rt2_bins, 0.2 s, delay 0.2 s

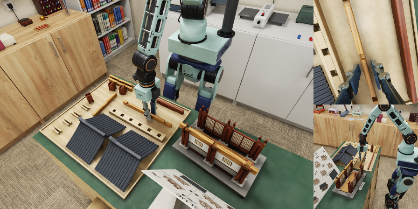R 447 24 34, 0 0 -100, -100 0 0, 29. Base. Camera 880 407 691, -54 -43 -72, -57 82 -6

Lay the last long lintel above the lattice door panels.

0 128 128 128 128 128 128 255 128 128 128
